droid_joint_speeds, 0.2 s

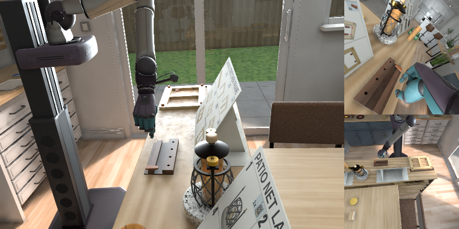R joints -6 79 -45 102 69 8 20, 415 -318 90, 0 0 -100, -6 -100 0, 11, tips 15 29 124, 15 65 125, 6 44 74, -10 40 66, -21 39 59. Torso joints 916. Base. Camera 518 -1178 552, -3 91 -42, 100 0 -7

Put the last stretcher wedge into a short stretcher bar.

[0.51, 0.31, -0.22, -0.53, -0.10, 0.31, 0.16, 0.88, 0.000, 0.000, 0.000, 0.000, 0.000, 0.000, 0.000, 0.000, 0.000, 0.000, 0.000, 0.000, 0.000, 0.000, 0.000, 0.000, 0.000, 0.000, 0.00]
